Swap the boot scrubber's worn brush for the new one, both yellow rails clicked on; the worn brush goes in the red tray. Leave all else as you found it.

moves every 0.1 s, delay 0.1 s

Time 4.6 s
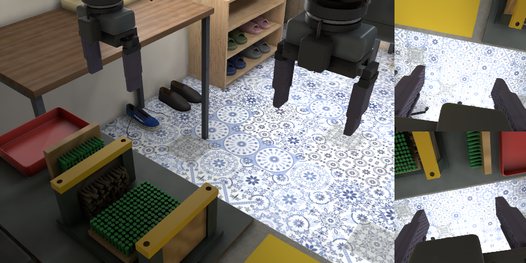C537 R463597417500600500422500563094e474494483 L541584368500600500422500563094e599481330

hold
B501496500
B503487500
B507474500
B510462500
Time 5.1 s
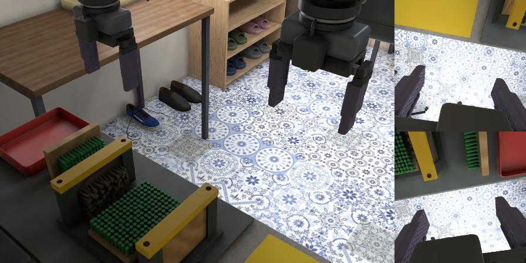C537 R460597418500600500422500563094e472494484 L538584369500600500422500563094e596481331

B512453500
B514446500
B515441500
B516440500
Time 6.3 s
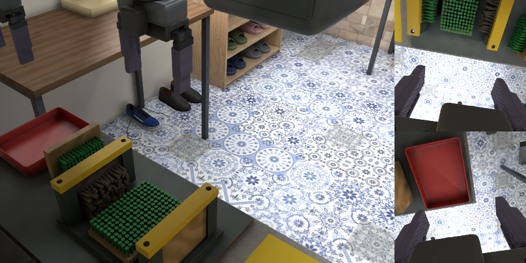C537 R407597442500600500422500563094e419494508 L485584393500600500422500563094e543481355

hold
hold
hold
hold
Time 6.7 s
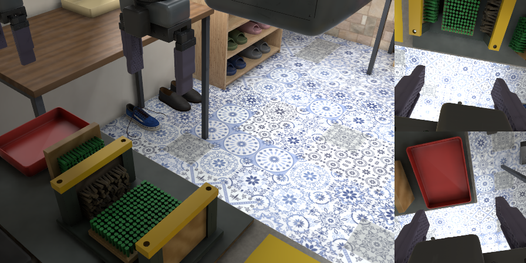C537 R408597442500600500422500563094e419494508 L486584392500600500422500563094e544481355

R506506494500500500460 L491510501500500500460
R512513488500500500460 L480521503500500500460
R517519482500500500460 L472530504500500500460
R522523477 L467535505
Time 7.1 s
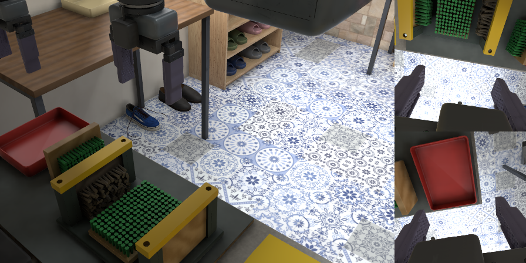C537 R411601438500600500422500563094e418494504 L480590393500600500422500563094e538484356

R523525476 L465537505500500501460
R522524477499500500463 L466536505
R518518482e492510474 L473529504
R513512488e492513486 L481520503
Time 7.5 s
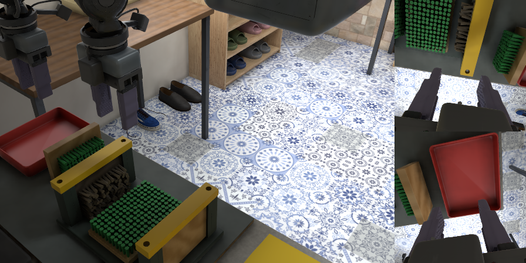C537 R421612428500600500422500563043e414495488 L465606395500600500422500563052e523495362

R506506494e494511496 L490510502
Re498504500 L497503501500501500500
R500500500
hold
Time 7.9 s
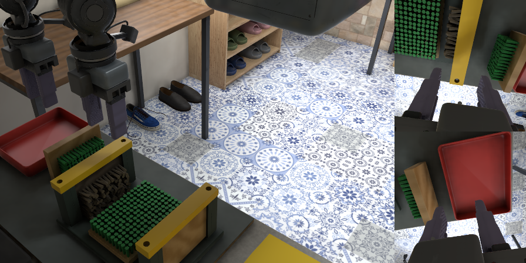C537 R423614426500600500423500563041e412499484 L461610396500600500423500563052e518500365

hold
hold
L495507494
L491515488
L488522484500499500500
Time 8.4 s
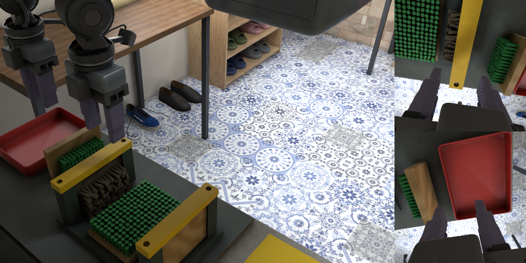C537 R423614426500600500422500563041e412499484 L460612394500600500423500563052e517501365

L486526483
L490525487
L495522494500500500460
L499516498500500500460
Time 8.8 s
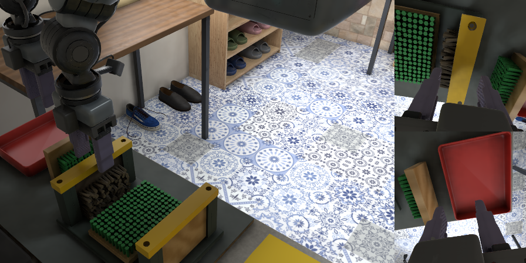C537 R423614426500600500422500563041e412499484 L455623388501600500422500563052e513509364

L500509500500500501460
L500504500
hold
L500500500500500500462
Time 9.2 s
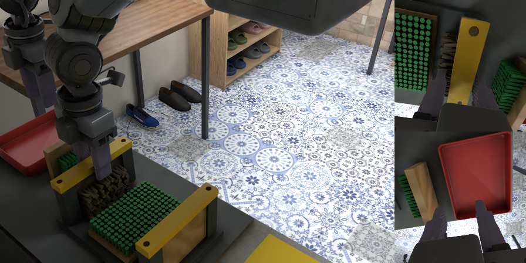C537 R423614426500600500422500563041e412499484 L455627388500600500422500563031e512512364

hold
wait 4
L499497500
L499493500
L499486500
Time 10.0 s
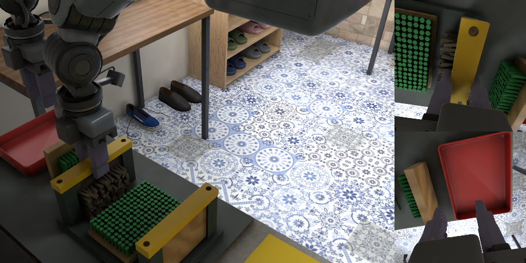C537 R424614426500600500422500563041e412499484 L455627388500600500422500563025e512512364

L499478500
L500481499
L500484500
L500490500
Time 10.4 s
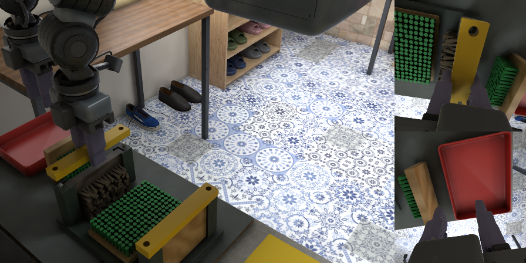C537 R423614426500600500422500563041e412499484 L455619388500600500422500563025e514507364

hold
hold
hold
B500504500
B500514500
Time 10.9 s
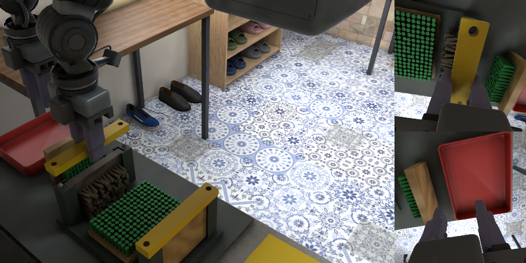C537 R423614426500600500422500563041e412499484 L455617388500600500422500563025e515506364

B500528500
B500541500
B500551501
B500557501
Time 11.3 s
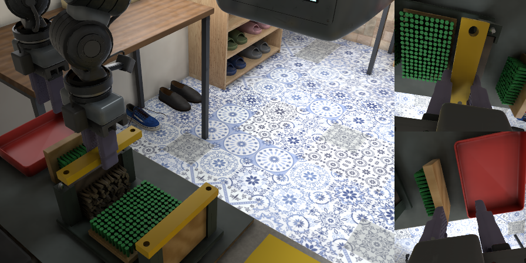C537 R432614419500600500422500563041e420499477 L463617381500600500422500563025e523506357

B500558500
B500555500
B500548500
B500538500
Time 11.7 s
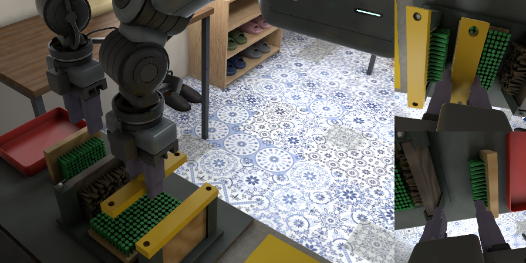C537 R452614403500600499422500563041e440499461 L484617365500600500422500563025e543506341

B500525501
B500510501
hold
hold
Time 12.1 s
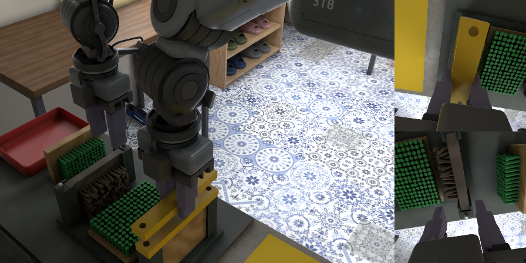C537 R462614394500600500422500563041e449499453 L494617356500600500422500563025e553506333

hold
hold
hold
hold
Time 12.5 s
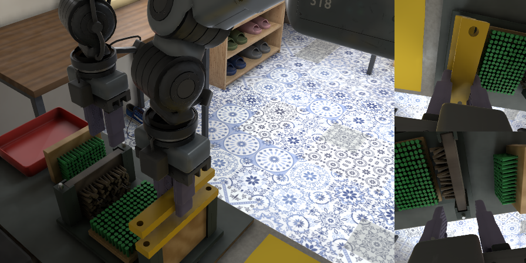C537 R461614395500600500422500563041e449499454 L492617357500600500422500563025e552506334

hold
R495511493
R490522487
R491528488
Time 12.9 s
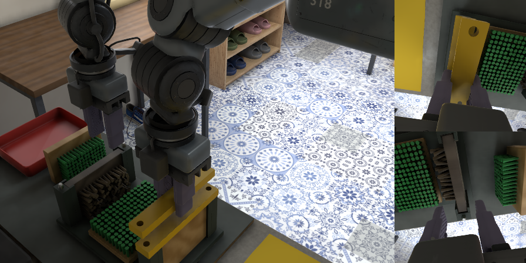C537 R460616394500600500422500563041e448500452 L492617358500600500422500563025e552506334

R494528492500500500460
R497522497500500500460
R499513499500500500460
R500506500
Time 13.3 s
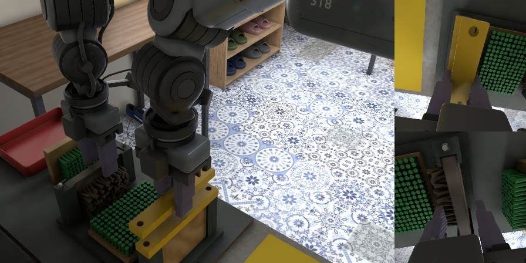C537 R457628390500600500422500563041e446506443 L492617357500600500422500563025e552506334

R500502500500500500461
hold
R500499500
hold
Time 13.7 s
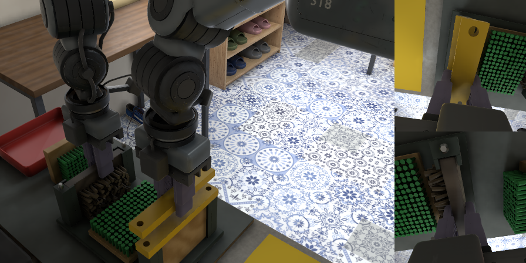C537 R457629390500600500422500563015e446507442 L492617357500600500422500563025e552506334

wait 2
R500487500
R500472500
R499459500
R499452500
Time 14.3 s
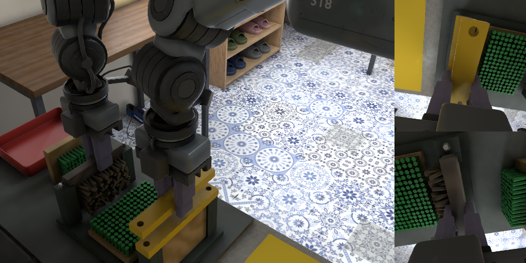C537 R457623390500600500422500563015e447503445 L493617357500600500422500563025e552506334

R497450503
R493455508
R482473520
R471491532
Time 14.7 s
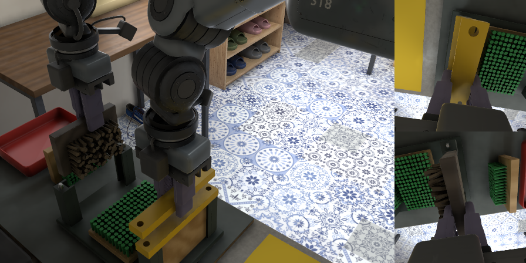C537 R456602392500600500422500563015e452494456 L492617357500600500422500563025e552506334

R466501538
R466504538
R466506538
R466506538
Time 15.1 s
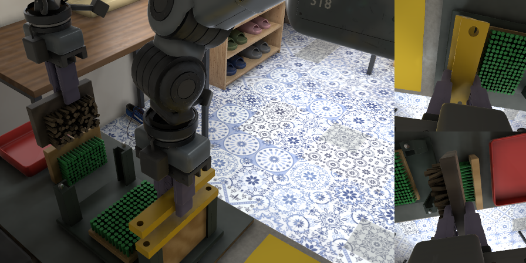C537 R442601408501600500422501563015e453498474 L492617357500600500422500563025e552506334

R466506538
R465506538
R465507538
R468511536
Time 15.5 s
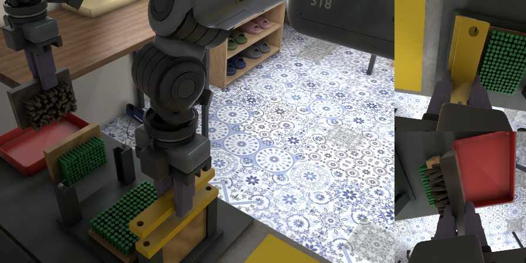C537 R427603424501600500422501563015e454506487 L493617357500600500422500563025e552506334

R476524527
R484536517
R493535508
R498526502
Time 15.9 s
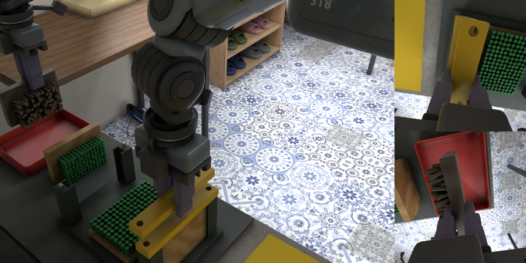C537 R416614437501600500422501563015e454514492 L492617357500600500422500563025e552506334

R499513500
R499504499
hold
hold
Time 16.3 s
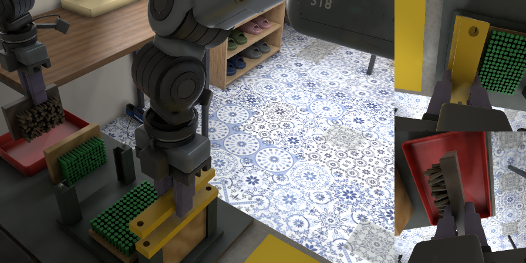C537 R415621437500600500422500563015e452517491 L492617357500600500422500563025e552506334

R500508500
R500517500
R500520500
R500516499
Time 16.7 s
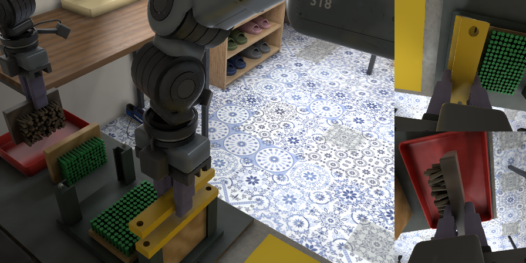C537 R415625437500600501422500563015e451519490 L492617357500600500422500563025e552506334

R500512500
R500509500500500500512
R500505500
hold
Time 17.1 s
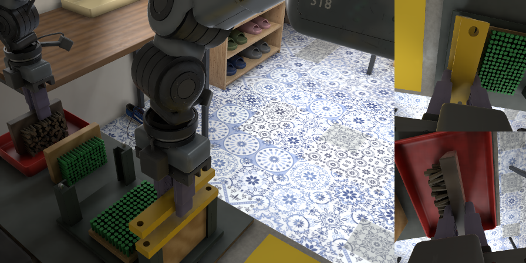C537 R415631437500600501422500563015e450522489 L492617357500600500422500563025e552506334

hold
hold
hold
hold
